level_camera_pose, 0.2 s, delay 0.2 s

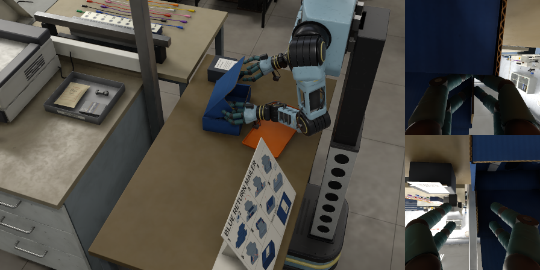R 139 1333 1650, -86 46 23, -26 -1 -96, 62, tips 18 -41 131, 19 37 131, -19 38 131, -19 -38 131. L 46 1383 1435, -95 21 23, -23 4 -97, 0, tips 19 4 128, 19 -6 130, -19 -6 130, -19 7 131. Base. Camera 1491, -3 72 69, 100 4 0
R535833663414546523474499404062t500500500i500500500m500500500r500500500 L511846609405521523477504403000t500500500i500500500m500500500r500500500 B500500500

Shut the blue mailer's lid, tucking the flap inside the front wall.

R539829678418553522475502403063t500502501i500502500m500502500r500498500 L512846609405521523477504403000t499489495i500520489m500519489r500479488
